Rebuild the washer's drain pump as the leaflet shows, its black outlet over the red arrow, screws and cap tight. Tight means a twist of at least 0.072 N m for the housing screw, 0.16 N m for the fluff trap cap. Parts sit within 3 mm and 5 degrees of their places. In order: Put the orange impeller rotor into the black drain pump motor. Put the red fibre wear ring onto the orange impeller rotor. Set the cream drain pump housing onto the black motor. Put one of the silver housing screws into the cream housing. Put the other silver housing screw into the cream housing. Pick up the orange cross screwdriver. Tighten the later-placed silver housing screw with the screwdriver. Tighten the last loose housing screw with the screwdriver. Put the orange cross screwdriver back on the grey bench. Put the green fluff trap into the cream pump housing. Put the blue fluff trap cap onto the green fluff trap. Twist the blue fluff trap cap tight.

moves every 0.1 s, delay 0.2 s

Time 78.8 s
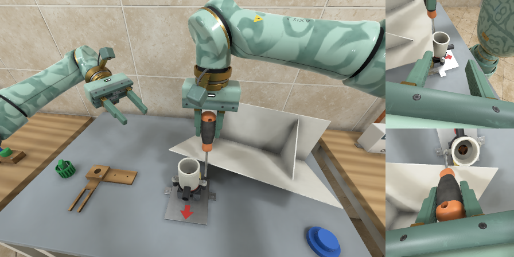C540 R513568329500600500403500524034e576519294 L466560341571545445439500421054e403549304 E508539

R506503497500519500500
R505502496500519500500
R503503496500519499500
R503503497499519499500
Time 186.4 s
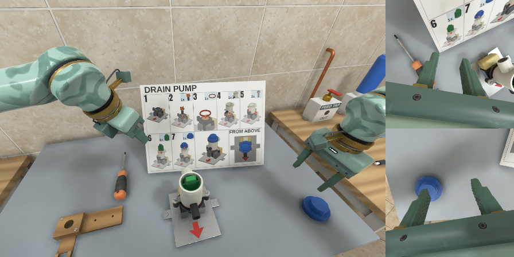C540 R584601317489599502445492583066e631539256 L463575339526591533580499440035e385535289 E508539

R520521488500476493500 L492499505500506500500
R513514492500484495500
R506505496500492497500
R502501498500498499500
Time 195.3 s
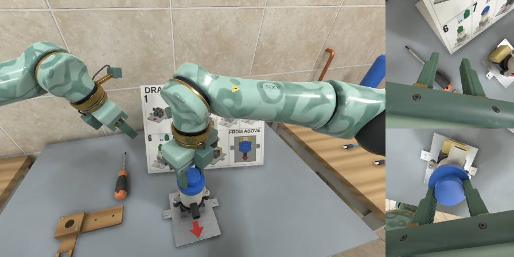C540 R502586310500600500588500547043e573536298 L458575343529591531573499432035e382536287 E508539

R500502504501552499500
R500502504501552499500
R501501504501552499500
R501502504501553499500
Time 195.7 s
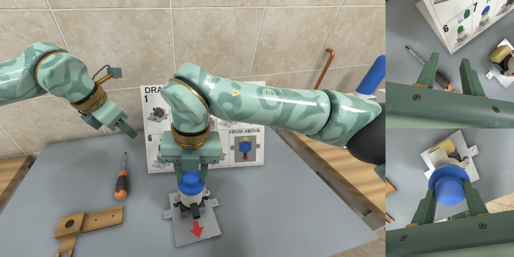C540 R501586310500600500598500480043e572541298 L458575343529591531573499432035e383536287 E508539

R501502504500552499500
R502502504500552499500
R502502503500552499500
R502502503500553499500
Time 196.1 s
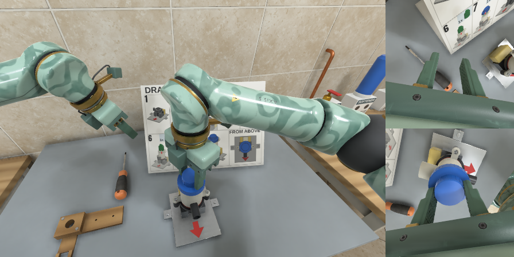C540 R501587310500600500555500416043e571547298 L458575343529591531573499432035e383536287 E508539

R502502503500553499500
R502502502500543499500
R502502502500521500500
hold
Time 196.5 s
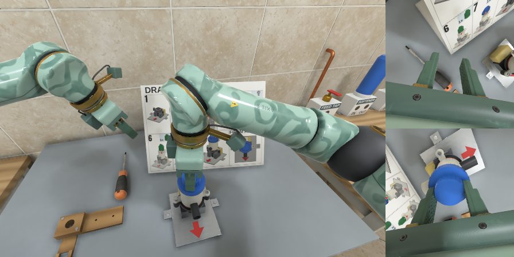C540 R501587311500600500474501403043e570551298 L458575343529591531573499432035e383536287 E508539

hold
R501500501500500500511
R502500502500497500500e502493501
R502500502500476500500e506479501
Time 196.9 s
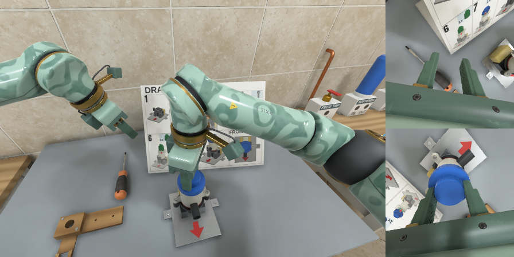C540 R501587311500600500470500405043e570552298 L458575343529591531573499432035e383536287 E508539

R501499500500454500500
R500499498500445500500
R500500499500443500500
R500499500500443500500
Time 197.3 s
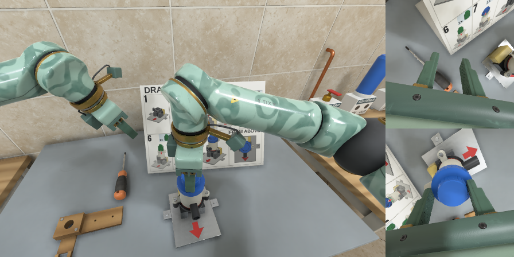C540 R502587311500600500527500404054e572543298 L458575343529591531573499432035e383536287 E508539

R500499500500443500500
R500499499500443500500
R500499499500443500500
R500499499500443500500
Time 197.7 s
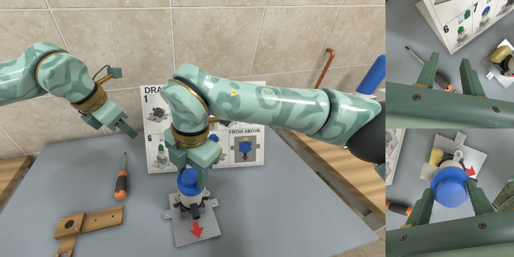C540 R502587311501600500586500449054e572536297 L458575343529591531573499432035e383536287 E508539

R500499499500442500500e500491499
R500500499500442500500
R500500499499443500500
R500499500499443500500
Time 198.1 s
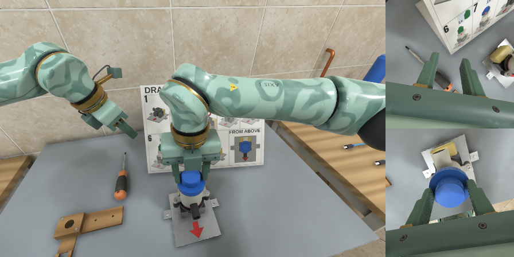C540 R502587311501600501590499544054e572531297 L458575343529591531573499432035e383536287 E508539

R500499500500443500500
R500500499500443501500
R500499499500442501500
R500499500500442500500
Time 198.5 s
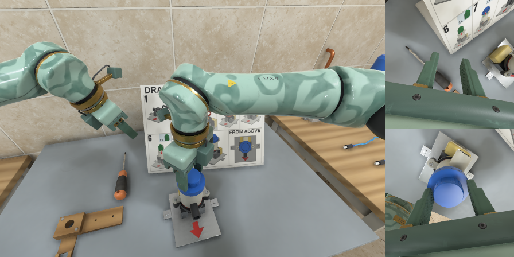C540 R502587311501600500535499594054e572526296 L458575343529591531573499432035e383536287 E508539

R500499500500443500500
R500500499500443500500
R500500499500442500500e499496499
R500499500499443500500
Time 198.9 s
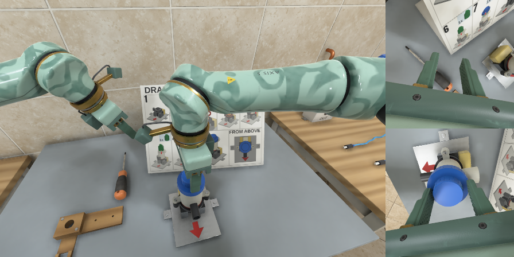C540 R502587311500600501450500587054e572522295 L458575343529591531573499432035e383536287 E508539

R500499500499444500500
R500500499500443500500
R500500499500446500460
R500499499500467500460
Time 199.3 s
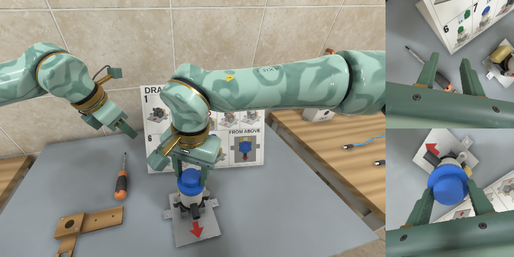C540 R502587311500600500402500517054e571520294 L458575343529591531573499432035e383536287 E508539

R500499500500489500460
R500499500500498500490
R500499500500504500490
R500499500500524500490
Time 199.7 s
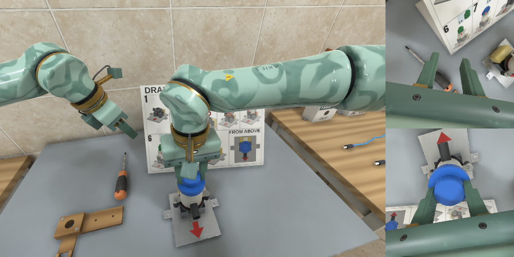C540 R502587311500600500403500477043e571519294 L458575343529591531573499432035e383536287 E508539

R500500500500546500500
R500500500500555500500
R499500500501556500500e500510503
R499500500501556500500
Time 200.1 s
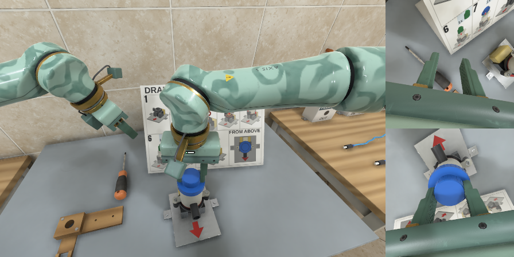C540 R502587311500600500406500533043e571520295 L458575343529591531573499432035e382536287 E508539

R499500500500557500500
R499500500500557500500
R498500501501556499500
R498500501501556499500
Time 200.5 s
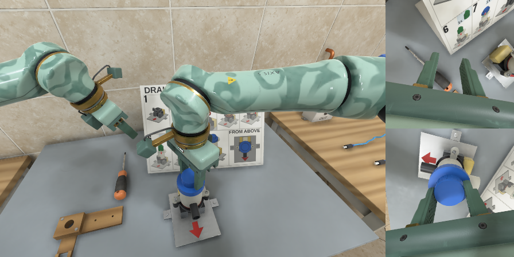C540 R502587311500600500464500593043e572524296 L458575343529591531573499432035e382536287 E508539

R498500502501557500500
R498500502501557500500
R498500502501557500500e499513503
R498500503501557500500
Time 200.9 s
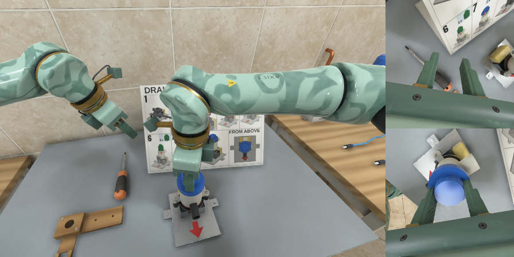C540 R502587310501600500537500593043e572527296 L458575343529591531573499432035e382536287 E508539

R499500503501557500500
R499500504501556500500
R499500504501556499500
R500500504501557499500
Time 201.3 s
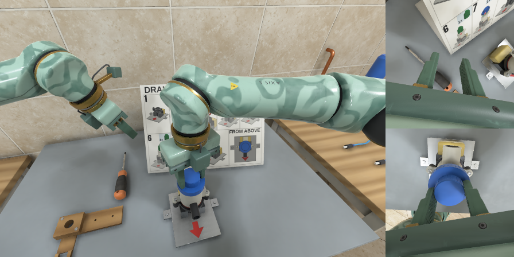C540 R502587310500600499595500532043e573532297 L458574343529591531573499432035e382536287 E508539

R500500504501557499500e498514501
R501500504501557499500e497515501
R501500504501557499500e497513501
R501500504500557498500e497512501
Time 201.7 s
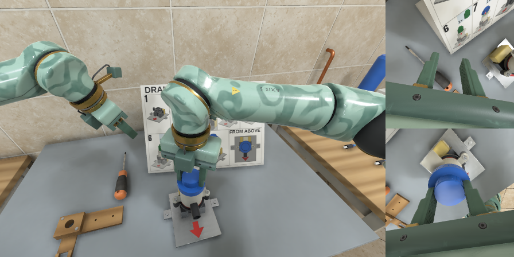C540 R501588310499600500581500441043e573539298 L458575343529591531573499432035e383536287 E508539

R502500503500557499500e496512501
R502500503500557499500
R502500503500557499500
R502500502500557499500
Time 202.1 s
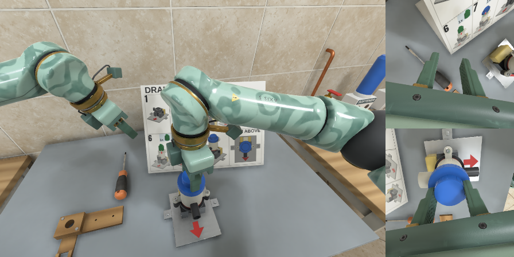C540 R501587310500600500507500400043e572545298 L458575343529591531573499432035e383536287 E508539

R502500502500553499500
R502500502500533499500
R502500501500512500500
hold
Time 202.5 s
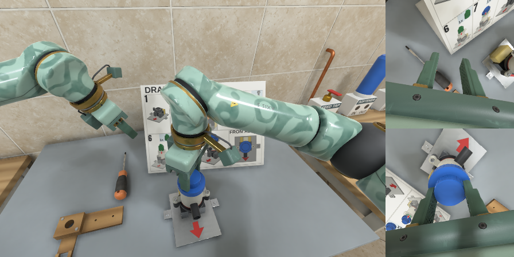C540 R501587311500600500443500418043e571549298 L458575343529591531573499432035e383536287 E508539

hold
R502499501500500500511
R502498501500496500500
R502498500500476500500
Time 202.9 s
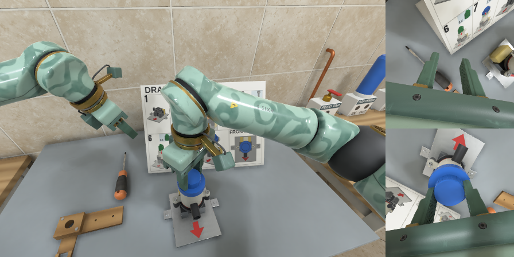C540 R501587311500600500439500421043e571550298 L458575343529591531573499432035e383536287 E508539

R500499499500454499500e501490500
R499499499500444500500
R500500499500443500500
R501500500500443500500
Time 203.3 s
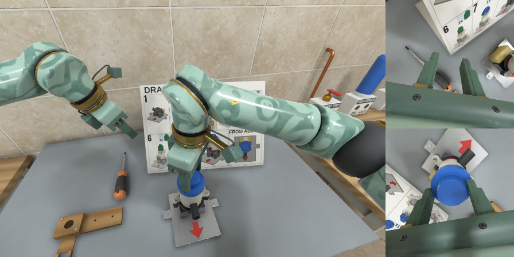C540 R502587311500600500493500400054e571546298 L458575343529591531573499432035e383536287 E508539

R500499500500443500500
R499499500500444500500
R500499499500443500500
R500499499500443500500
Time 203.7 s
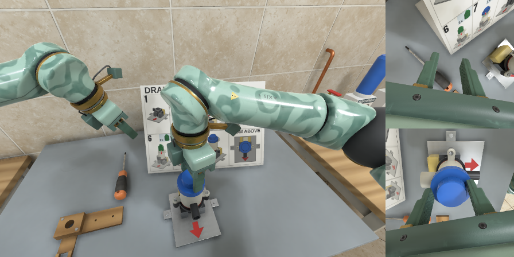C540 R502587311501600500572500430054e572539298 L458575343529591531573499432035e383536287 E508539

R500499499500443500500e501490499
R500499499499443500500
R500499500499443500500
R500500500500443501500
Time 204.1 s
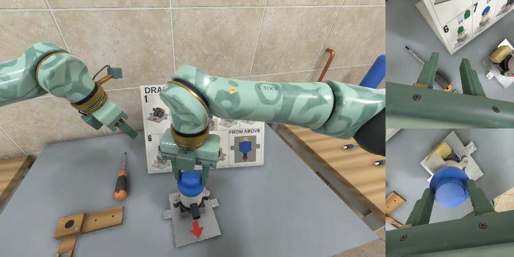C540 R502587311501600500600499500054e572533297 L458575343529591531573499432035e383536287 E508539

R500500499500447501460
R500499499500468500460
R501499501501489500460
R501499501501498500490
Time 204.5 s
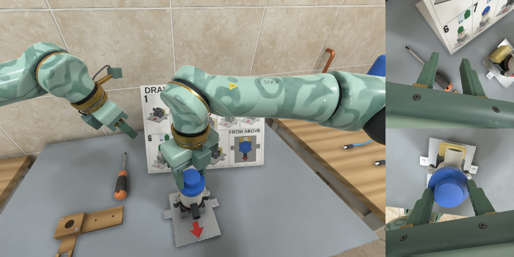C540 R502587311501600500570500572043e572529297 L458575343529591531573499432035e383536287 E508539

R501499501500504500490
R501499501500521500490
R501500501501538499500
R501500501501545499500
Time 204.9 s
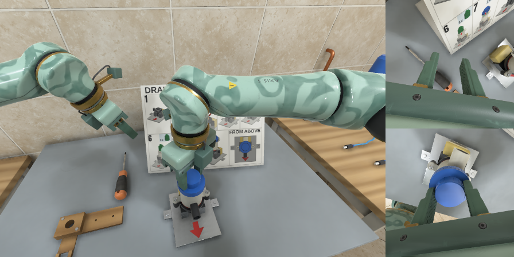C540 R502587311500600500575500566043e573529297 L458575343529591531573499432035e383536287 E508539

R501500501501546500500e500512502
R501500501501547499500
R501500501500547499500
R500500501500547499500
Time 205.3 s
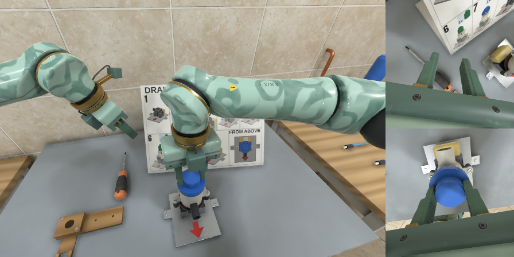C540 R502587311500600500600500503043e573533297 L458575343529591531573499432035e383536287 E508539

R500500501500545499500
R500500501500538499500
R500500501500531499500
R500500501500528499500
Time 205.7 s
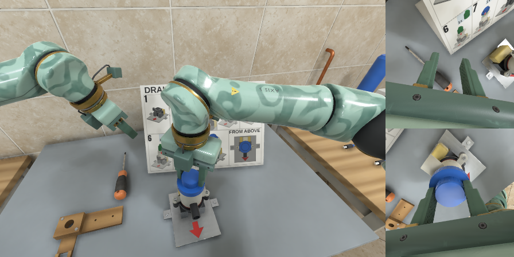C540 R502587311500600500585500447043e573537298 L458575343529591531573499432035e382536287 E508539

R500500501500527499500e497509501
R500500501500526499500
R499500501500525500500
R499500501500516500500
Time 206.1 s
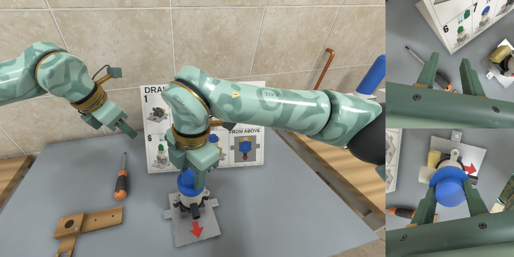C540 R502587311500600500557500418043e572541298 L458575343529591531573499432035e382536287 E508539

hold
hold
R499500502500513500500
R499501502500522500500
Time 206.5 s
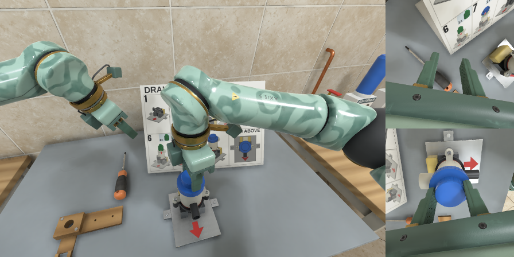C540 R502587310500600500541500409043e572542298 L458575343529591531573499432035e382536287 E508539

R499501502500516500500
hold
hold
R500500500500500500500
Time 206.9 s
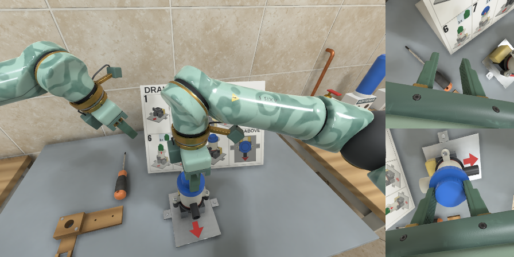C540 R502587310501600500523500403043e572543298 L458575343529591531573499432035e382536287 E508539

hold
hold
hold
hold
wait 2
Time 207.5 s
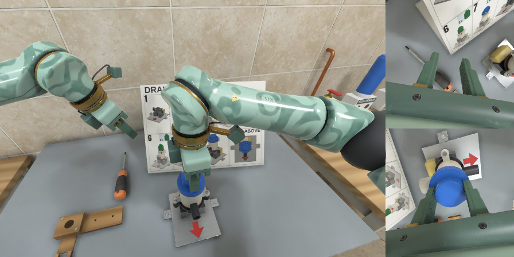C540 R502587310501600500523500403043e572543298 L458575343529591531573499432035e382536287 E508539

hold
R500500500500500500515
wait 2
R500492499500501500500
R500481500500502500500
R505474504502495499500
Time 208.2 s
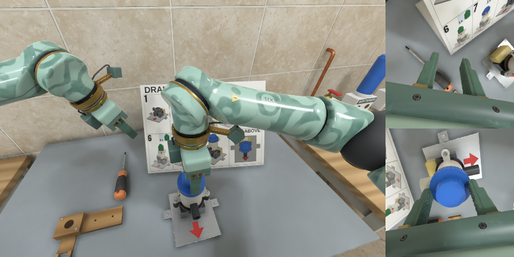C540 R502587310501600500523500403058e572542298 L458575343529591531573499432035e383536287 E508539

R515472509504483499500
R525480513507474498500
R531496516509468497500
R533505518509464497500
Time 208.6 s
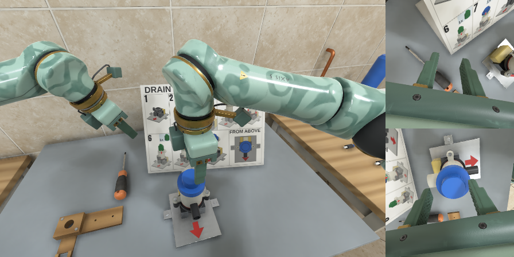C540 R506576314501600504538504408058e577532296 L458575343529591531573499432035e383536287 E508539

R533507519509463496500
R532507519509464496500
R532507518509464497500
R532507518509463497500
